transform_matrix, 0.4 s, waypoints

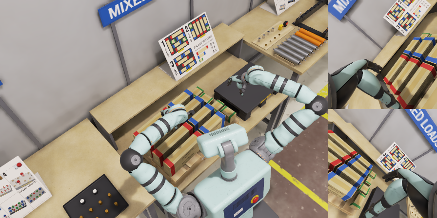R 414 -363 501, 0 0 -100, 100 0 0, 81, tips 13 -10 103, 18 89 104, 3 89 105. L 467 26 493, 0 0 -100, -100 0 0, 81, tips 13 10 103, 18 -89 104, 3 -90 105. Base. Camera -244 430 1674, 54 -28 -80, -57 -82 -9
right matrix: 0.002 1.000 0.001 0.414 1.000 -0.002 0.001 -0.363 0.001 0.001 -1.000 0.501; gripper: 0.081; thumb: 0.013 -0.010 0.103; index: 0.018 0.089 0.104; middle: 0.003 0.089 0.105
left matrix: 0.001 -1.000 0.000 0.467 -1.000 -0.001 0.002 0.026 -0.002 0.000 -1.000 0.493; gripper: 0.081; thumb: 0.013 0.010 0.103; index: 0.018 -0.089 0.104; middle: 0.003 -0.090 0.105
base: 0.000 0.000 0.000

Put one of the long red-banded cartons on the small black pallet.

right matrix: 0.001 1.000 -0.001 0.414 1.000 -0.001 0.003 -0.369 0.003 -0.001 -1.000 0.499
left matrix: 0.001 -1.000 -0.001 0.467 -1.000 -0.001 0.001 0.021 -0.001 0.001 -1.000 0.494
base: -0.005 -0.060 0.108
